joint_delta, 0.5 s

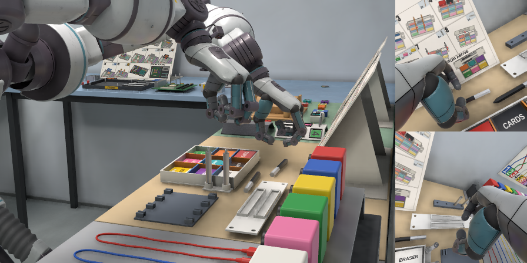R joints 153 37 -106 114 73 -93 105, 735 -112 161, 2 -4 -100, 86 -51 4, 12, tips 24 35 133, 26 82 135, 9 54 92. L joints -33 133 66 111 69 -55 71, 788 132 58, -2 -13 -99, -100 6 1, 9, tips 24 -37 134, 26 -79 135, 8 -54 93. Torso joints 293. Base. Camera 1042 -1147 406, -33 91 -23, 94 34 -2

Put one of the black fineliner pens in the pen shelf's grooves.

R474512481355471580371501t500499500i500500500m500500500 L486507495499473506526500t500500500i500500500m500500500 B500500500
